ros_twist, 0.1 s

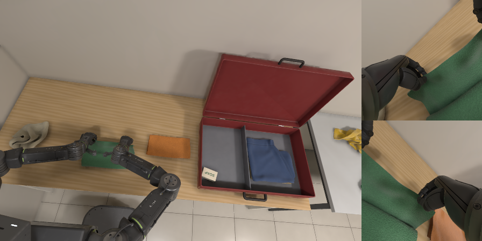R 541 -102 872, 10 0 -99, 99 3 10, 0, tips 14 41 100, 16 53 105, 3 52 105, -10 45 102, -23 47 92. L 539 80 871, 11 0 -99, -99 -2 -11, 0, tips 15 -40 100, 20 -52 106, 4 -49 104, -11 -45 102, -23 -47 92. Base. Camera 180 -328 1965, 45 -7 -89, 7 -99 12

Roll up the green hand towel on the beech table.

right_twist: {linear: {x: 0.080, y: -0.001, z: 0.050}, angular: {x: 0.02, y: -0.10, z: -0.03}}
right_gripper: {position: 0.000}
right_thumb: {thumb_x: 0.000, thumb_y: 0.000, thumb_z: 0.000}
right_index: {index_x: 0.000, index_y: 0.000, index_z: 0.000}
right_middle: {middle_x: 0.000, middle_y: 0.000, middle_z: 0.000}
right_ring: {ring_x: 0.000, ring_y: 0.000, ring_z: 0.000}
right_little: {little_x: 0.000, little_y: 0.000, little_z: 0.000}
left_twist: {linear: {x: 0.079, y: 0.000, z: 0.052}, angular: {x: 0.02, y: -0.09, z: -0.05}}
left_gripper: {position: 0.000}
left_thumb: {thumb_x: 0.000, thumb_y: 0.000, thumb_z: 0.000}
left_index: {index_x: 0.000, index_y: 0.000, index_z: 0.000}
left_middle: {middle_x: 0.000, middle_y: 0.000, middle_z: 0.000}
left_ring: {ring_x: 0.000, ring_y: 0.000, ring_z: 0.000}
left_little: {little_x: 0.000, little_y: 0.000, little_z: 0.000}
cmd_vel: {linear: {x: 0.000, y: 0.000}, angular: {z: 0.00}}
